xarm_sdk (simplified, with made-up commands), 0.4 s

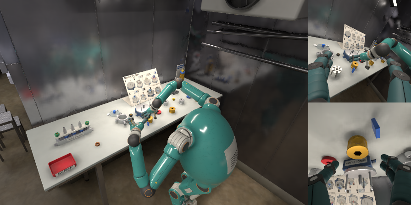R 497 -8 71, 51 -23 -83, 42 91 1, 100, tips 0 -59 146, 12 58 147, -12 58 147. L 376 235 238, 60 -80 -7, -71 -57 41, 126, tips 0 75 145, 12 -74 147, -12 -74 147. Base. Camera -290 914 960, 53 -66 -53, -76 -64 4
right.set_servo_cartesian([496.7, -7.6, 70.7, 179.4, 34.1, 154.7])
right.set_gripper_position(673)
right.move_thumb(0.0, -59.2, 145.7)
right.move_index(11.5, 58.0, 147.0)
right.move_middle(-11.5, 57.6, 147.1)
left.set_servo_cartesian([375.7, 234.9, 238.0, 99.7, -65.4, 28.2])
left.set_gripper_position(850)
left.move_thumb(0.0, 75.1, 145.4)
left.move_index(11.5, -74.1, 146.5)
left.move_middle(-11.5, -74.1, 146.5)
base.move(0.0, 0.0, 0.0)

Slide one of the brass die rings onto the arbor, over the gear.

right.set_servo_cartesian([492.6, -9.3, 46.9, 179.5, 33.6, 155.2])
right.set_gripper_position(505)
right.move_thumb(0.0, -45.2, 145.7)
right.move_index(11.5, 46.0, 147.0)
right.move_middle(-11.5, 46.6, 147.1)
base.move(0.0, 0.2, 0.0)
